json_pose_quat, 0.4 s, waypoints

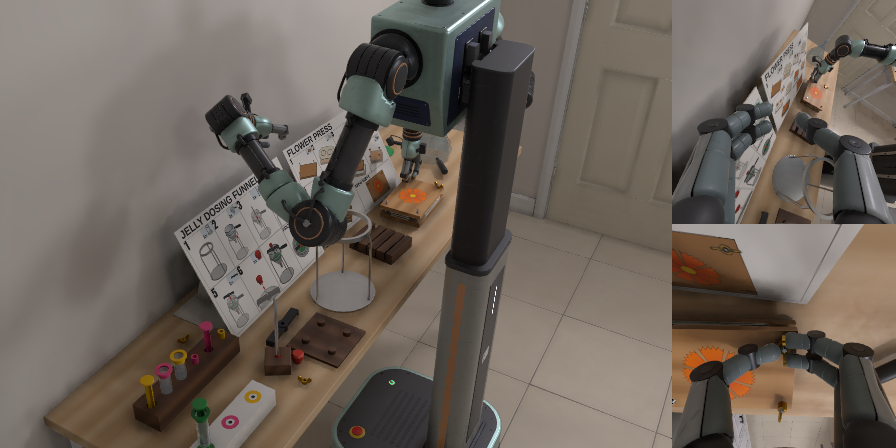R 254 -393 47, 0 0 -100, 9 -100 0, 3, tips 0 -12 129, 12 8 131, -12 7 130. L 399 133 388, 6 -80 -59, -89 -32 34, 25, tips 0 22 145, 12 -20 146, -12 -21 146. Base. Camera -539 1472 1229, 41 -72 -56, -87 -50 1
{"right": {"position": [0.254, -0.393, 0.047], "rotation": [0.002, -0.999, -0.047, 0.002], "gripper": 0.003, "thumb": [0.000, -0.012, 0.129], "index": [0.012, 0.008, 0.131], "middle": [-0.012, 0.007, 0.130]}, "left": {"position": [0.399, 0.133, 0.388], "rotation": [0.371, 0.769, -0.452, 0.256], "gripper": 0.025, "thumb": [0.000, 0.022, 0.145], "index": [0.012, -0.020, 0.146], "middle": [-0.012, -0.021, 0.146]}, "base": [0.000, 0.000, 0.000]}

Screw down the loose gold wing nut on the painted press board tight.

{"right": {"position": [0.255, -0.393, 0.047], "rotation": [0.000, -0.944, 0.330, 0.001], "gripper": 0.000, "thumb": [0.000, 0.000, 0.121], "index": [0.012, -0.004, 0.124], "middle": [-0.012, -0.003, 0.124]}, "left": {"position": [0.399, 0.134, 0.387], "gripper": 0.026}, "base": [0.000, 0.000, 0.001]}
